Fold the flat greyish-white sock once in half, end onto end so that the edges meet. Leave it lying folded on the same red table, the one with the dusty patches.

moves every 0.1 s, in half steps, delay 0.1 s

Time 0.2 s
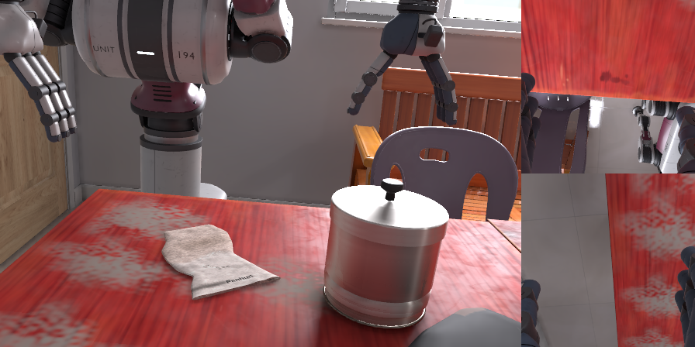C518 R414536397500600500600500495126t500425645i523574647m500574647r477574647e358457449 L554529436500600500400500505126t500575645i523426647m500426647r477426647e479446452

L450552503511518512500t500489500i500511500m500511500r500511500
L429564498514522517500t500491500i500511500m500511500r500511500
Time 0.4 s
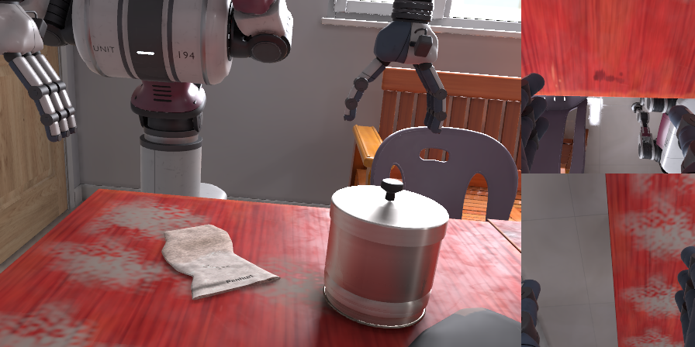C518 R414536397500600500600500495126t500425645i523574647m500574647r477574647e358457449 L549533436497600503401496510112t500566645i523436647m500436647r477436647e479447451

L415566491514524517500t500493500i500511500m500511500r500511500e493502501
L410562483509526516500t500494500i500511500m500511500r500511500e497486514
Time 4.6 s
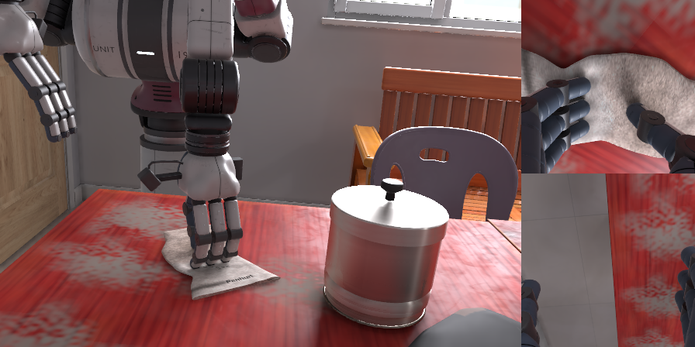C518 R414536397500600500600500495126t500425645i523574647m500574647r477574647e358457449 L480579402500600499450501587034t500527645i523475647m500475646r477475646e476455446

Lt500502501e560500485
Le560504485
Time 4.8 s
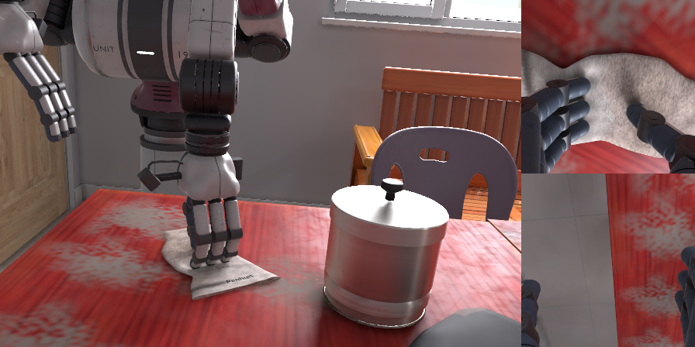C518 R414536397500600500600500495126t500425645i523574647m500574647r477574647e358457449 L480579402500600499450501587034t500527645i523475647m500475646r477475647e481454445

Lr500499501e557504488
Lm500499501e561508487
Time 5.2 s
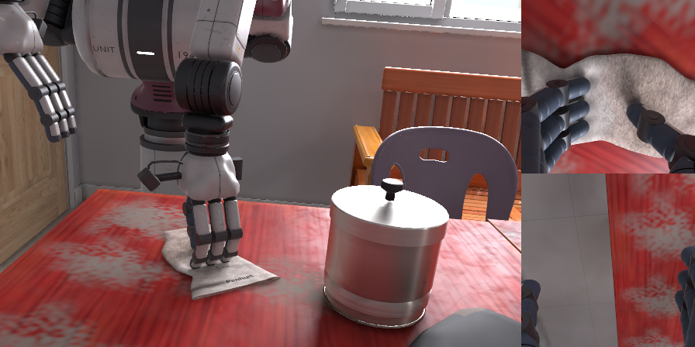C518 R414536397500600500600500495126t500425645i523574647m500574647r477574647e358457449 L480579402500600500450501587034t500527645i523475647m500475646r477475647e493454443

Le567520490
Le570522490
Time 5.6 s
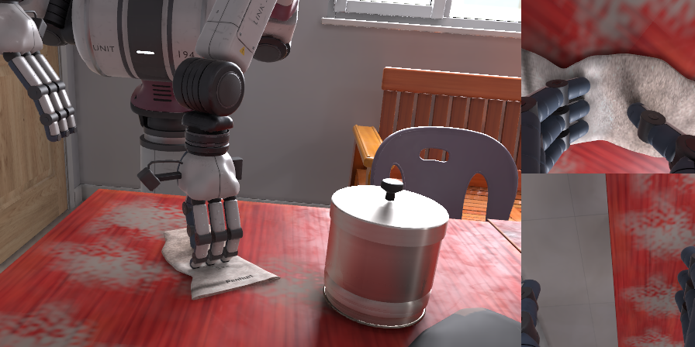C518 R414535397500600500600500495126t500425645i523574647m500574647r477574647e358457450 L479579402500600500450500587035t500528645i523475647m500475647r477474646e506457441

Le580542491
Le577552491
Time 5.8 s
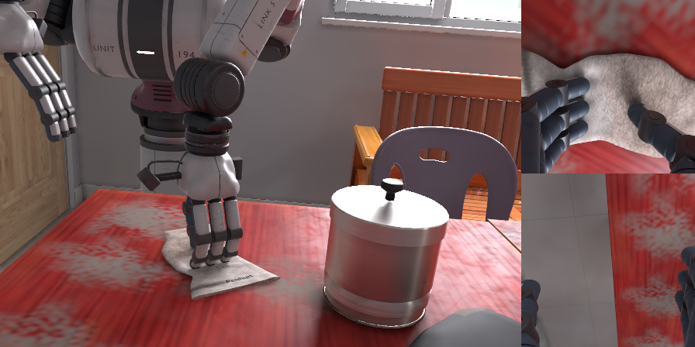C518 R414536397500600500600500495126t500425645i523574647m500574647r477574647e358457449 L479579402500600500450500587036t500528645i523474647m500474647r477474646e513460440

Le578562493
Le578570496
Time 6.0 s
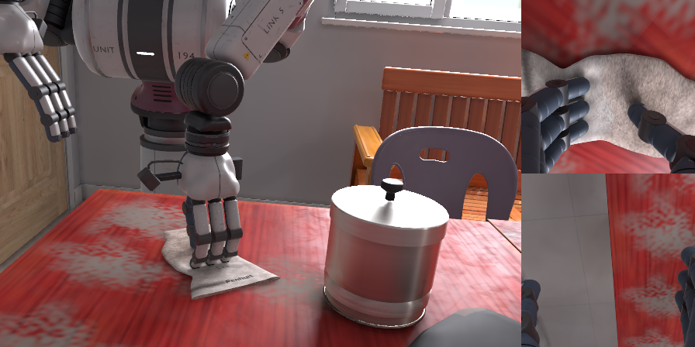C518 R414536397500600500600500495126t500425645i523574647m500574647r477574647e358457449 L479579402500600500450500587036t500528645i523474647m500474646r477474647e521465439

Le571576497
Le565580499
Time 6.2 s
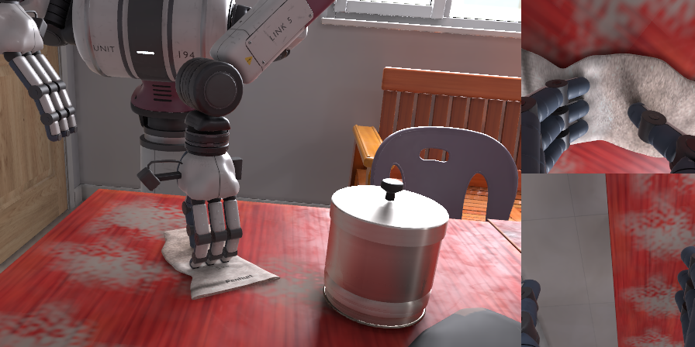C518 R414536397500600500600500495126t500425645i523574647m500574647r477574647e358457449 L479579402500600500450500587036t500528645i523474647m500474646r477474647e529471439

Lt500497500i500504500m500502500r500503500e557582502
L501504501t500495500i500505500m500505500r500505500
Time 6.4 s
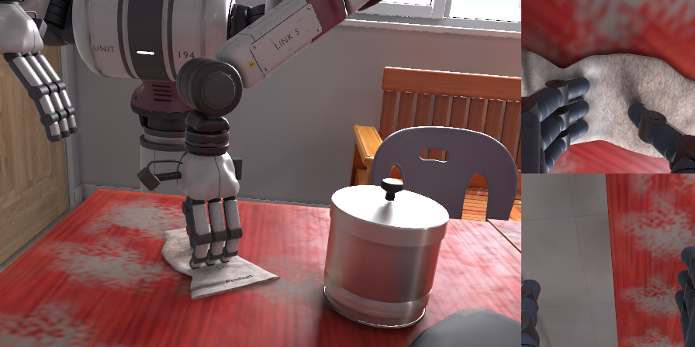C518 R414536397500600500600500495126t500425645i523574647m500574647r477574647e358457449 L479579402500600500450500587036t500528645i523474647m500474646r477474647e536479439

L500502503i500505500r500505500
L497504506t500495500i500505500m500505500r500505500
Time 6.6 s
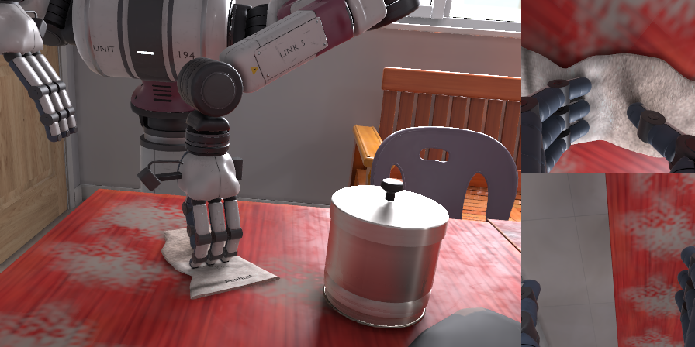C518 R414536397500600500600500495126t500425645i523574647m500574647r477574647e358457449 L479579402500600500450500587033t500526645i523477647m500476646r477476647e540485439

L498504507t500495500i500505500m500505500r500505500
L498502507t500495500i500505500r500505500
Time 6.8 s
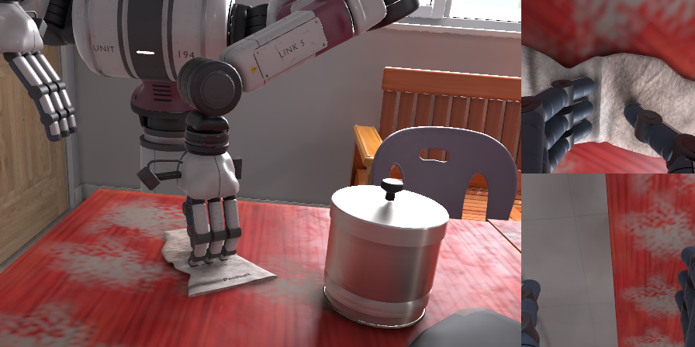C518 R414536397500600500600500495126t500425645i523574647m500574647r477574647e358457449 L479579402500600500450500587027t500524645i523479647m500479646r477479647e540485439

L497502506t500495500i500505500m500504500r500505500
L497504506t500495500i500505500m500504500r500505500
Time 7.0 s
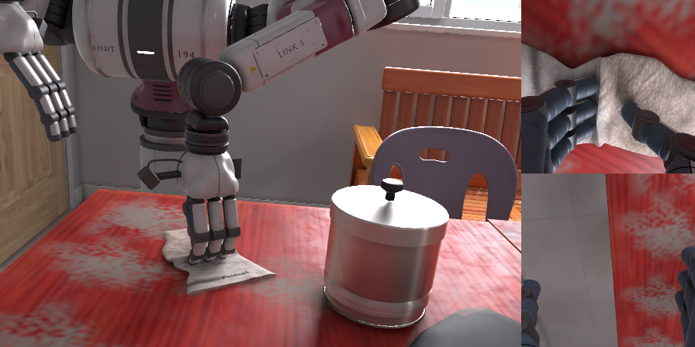C518 R414536397500600500600500495126t500425645i523574647m500574647r477574647e358457449 L479579403500600500450500587023t500522645i523482647m500481646r477481646e540485439

L497502506t500495500i500505500m500504500r500505500
L497502506t500495500i500505500m500504500r500505500
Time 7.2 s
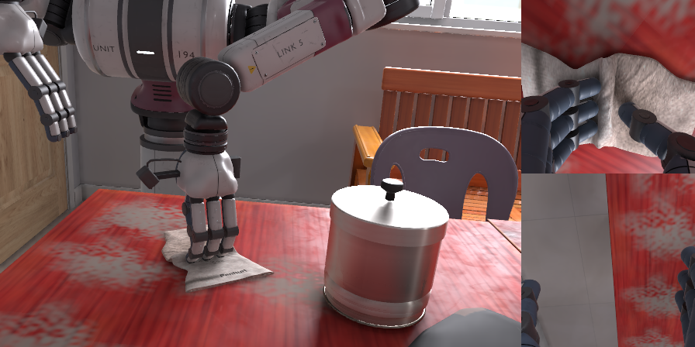C518 R414536397500600500600500495126t500425645i523574647m500574647r477574647e358457449 L479579403500600500450500587018t500519645i523484647m500483646r477483646e540484439

L497504506t500495500i500506500m500504500r500505500
L497502506t500495500i500506500m500504500r500505500
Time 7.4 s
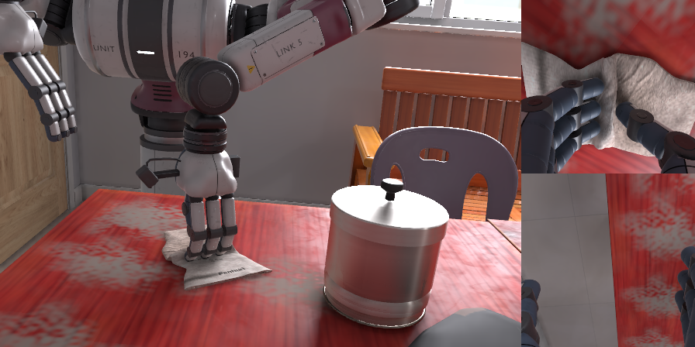C518 R414536397500600500600500495126t500425645i523574647m500574647r477574647e358457449 L478579404500600500450500587013t500516645i523487647m500485646r477486646e540484439

L497502506t500495500i500506499m500504500r500504500
L498496504t500495500i500506499m500504500r500504500
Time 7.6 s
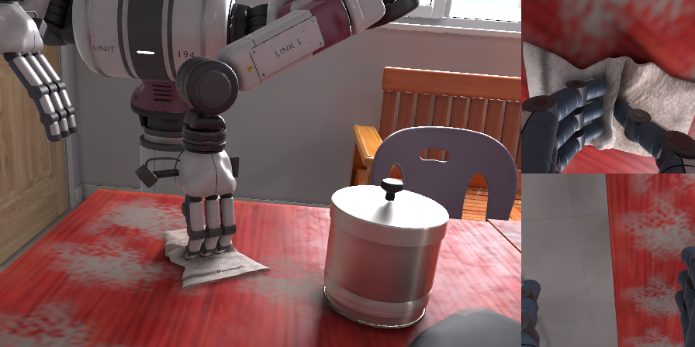C518 R414536397500600500600500495126t500425645i523574647m500574647r477574647e358457449 L478579405500600500450500587007t500513645i523491647m500488646r477490646e540484439

L500488503t500495500i500506500m500504500r500505500
L500466500493500496500t500494500m500505500
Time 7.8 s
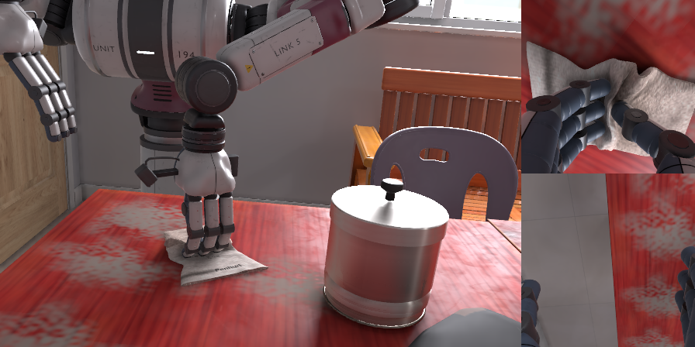C518 R414536397500600500600500495126t500425645i523574647m500574647r477574647e358457449 L478579405500600500450500587004t500511645i523494647m500490647r477492646e540484439

L499442501483500491500t500494499i500505500m500506499r500505500
L497430506475500485500t500493499m500507499r500505500e491442517
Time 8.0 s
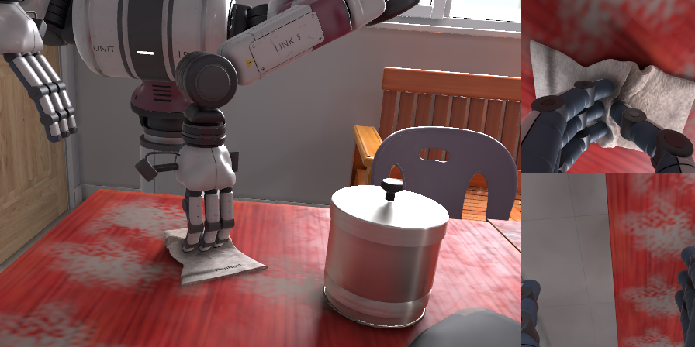C518 R414536397500600500600500495126t500425645i523574647m500574647r477574647e358457449 L478576405501600498450502587003t500510646i523497647m500490648r477494647e540482440

L496430507469500482500t500496499i500501500m500504499r500501500e484442515
L494444511468500481500t500492497i500503499m500507498r500501499e478454509
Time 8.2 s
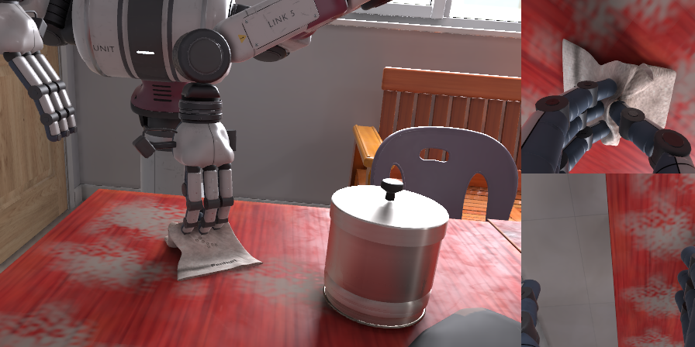C518 R414536397500600500600500495126t500425645i523574647m500574647r477574647e358457449 L478568405506599489451512586002t500510646i523499647m500489648r477497647e539475442

L492460512469500482500t500488495i500505498m500509496r500503498e476466503
L494476508478500488500t500486494m500511496r500505498
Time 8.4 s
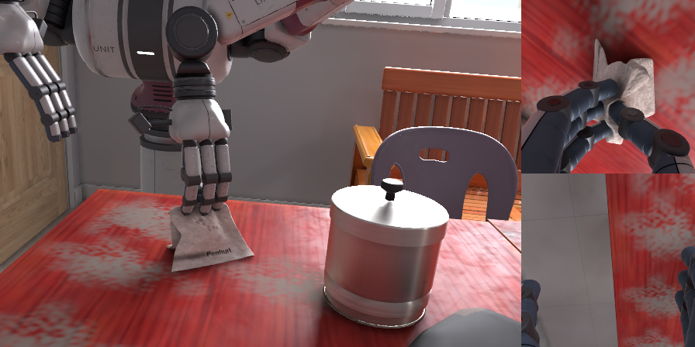C518 R414536397500600500600500495126t500425645i523574647m500574647r477574647e358457449 L477562406513597477452526584002t500509647i523499647m500489649r477497646e537470443

Lt500487494i500504498
Lr500502499
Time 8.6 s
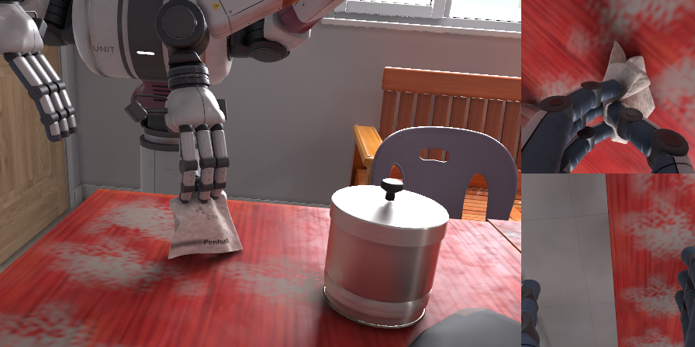C518 R414536397500600500600500495126t500425645i523574647m500574647r477574647e358457449 L477559407517593469454536581001t500508646i523503646m500488649r477500645e535467443

Lt500488494
hold
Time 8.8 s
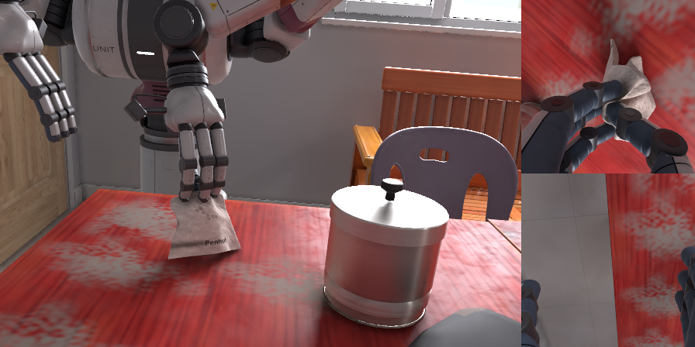C518 R414536397500600500600500495126t500425645i523574647m500574647r477574647e358457449 L477559407518593468454537581001t500507646i523504645m500488649r477502645e534467443

L494504511497500497500
L483512529489500494500
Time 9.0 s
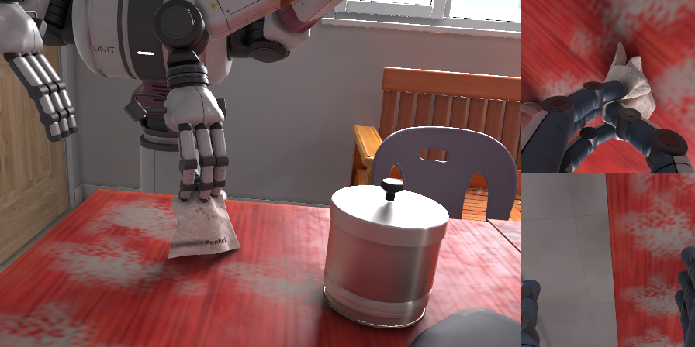C518 R414536397500600500600500495126t500425645i523574647m500574647r477574647e358457449 L477559407518593468454537581001t500506646i523504645m500488649r477502644e534467443

L472522546488500492500
L467532555493500496500
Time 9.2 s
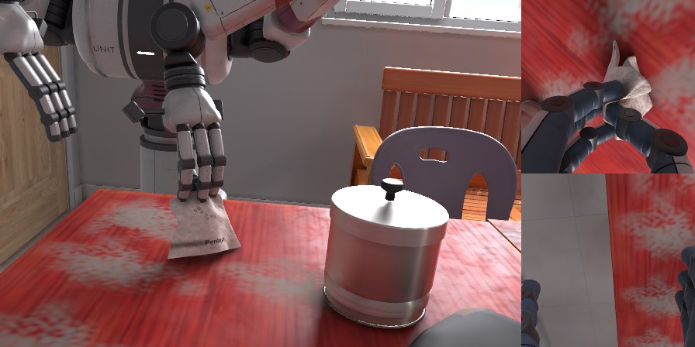C518 R414536397500600500600500495126t500425645i523574647m500574647r477574647e358457449 L475560410520591465454540579001t500506645i523504645m500488649r477502644e531466442

L467540561e450518473
L465542562e449526471
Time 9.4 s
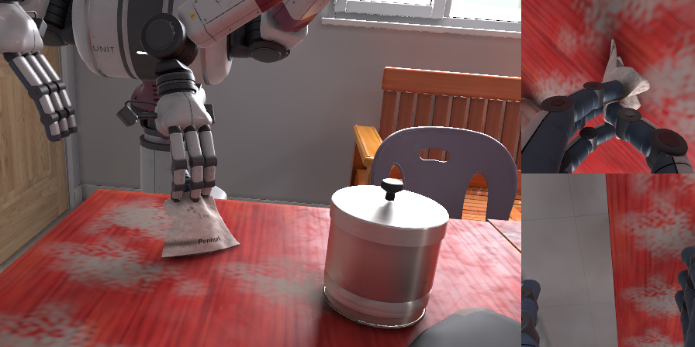C518 R414536397500600500600500495126t500425645i523574647m500574647r477574647e358457449 L472563415522590462455544578001t500506645i523504645m500488649r477502644e525466440

L462542562
L465540560
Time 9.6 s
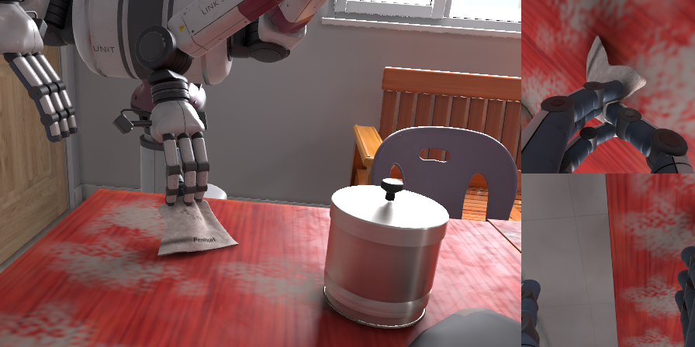C518 R414536397500600500600500495126t500425645i523574647m500574647r477574647e358457449 L468567422522590462455544578001t500506645i523504645m500487649r477502644e520469437

L470534553
L476528544
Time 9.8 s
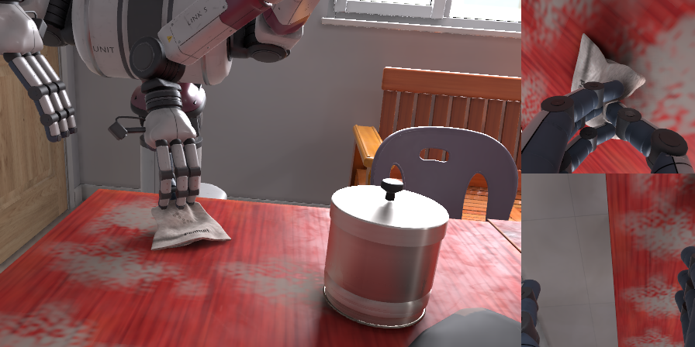C518 R414536397500600500600500495126t500425645i523574647m500574647r477574647e358457449 L464571428522590462455544578001t500506645i523504645m500487649r477502644e513471434

L480520535t500493496i500497501m500509496r500497501
L485514525t500507499i500483503m500497498r500484503
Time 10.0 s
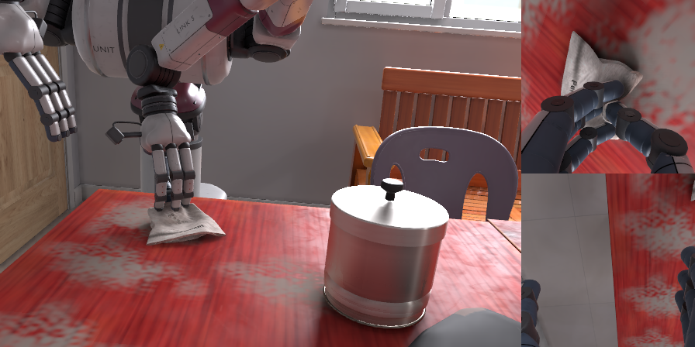C518 R414536397500600500600500495126t500425645i523574647m500574647r477574647e358457449 L462574432522590462455544578001t500506645i523504645m500487649r477502644e507474432

L491508514t500524500i500470503m500485498r500471503
L497504506t500527500i500468501m500480498r500469501
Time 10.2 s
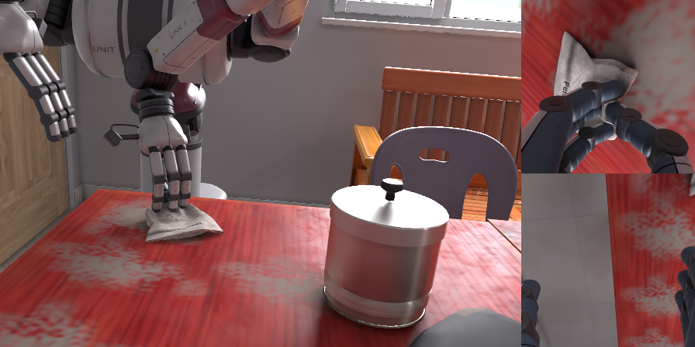C518 R414536397500600500600500495126t500425645i523574647m500574647r477574647e358457449 L460576436522590462455544578002t500507645i523500646m500487649r477498645e504475432

Lt500524500m500481499
Li500486499m500489499r500488499
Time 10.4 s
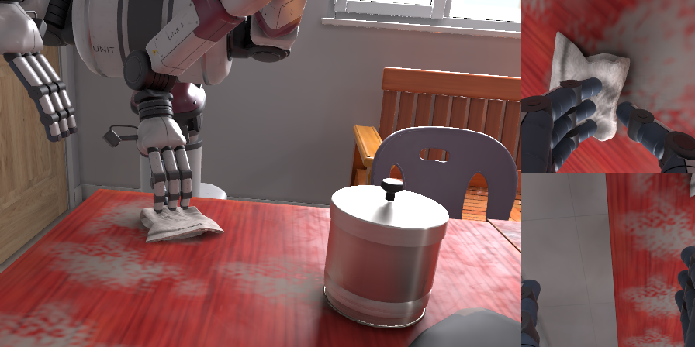C518 R414536397500600500600500495126t500425645i523574647m500574647r477574647e358457449 L459576437522590462455544578027t500522645i523480648m500477647r477478647e503475431

hold
L499498501t500505500
